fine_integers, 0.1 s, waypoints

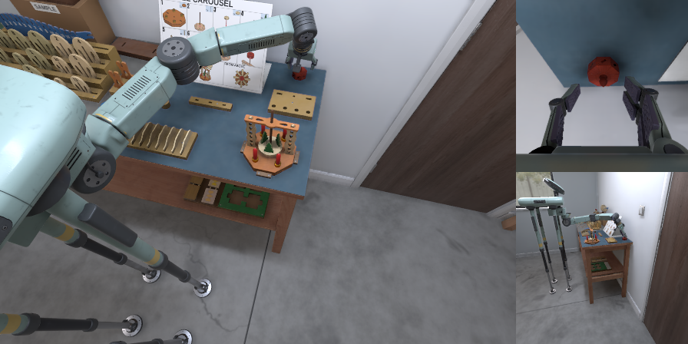R 873 -435 906, 50 -3 -87, 6 100 0, 72. Base. Camera 10 -477 1541, 50 12 -86, 24 -97 0
87340,-43482,90591,781,26152,-237,7196,0,0,0

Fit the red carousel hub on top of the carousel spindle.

87305,-43440,89490,787,26153,-236,7198,-1,-38,-1
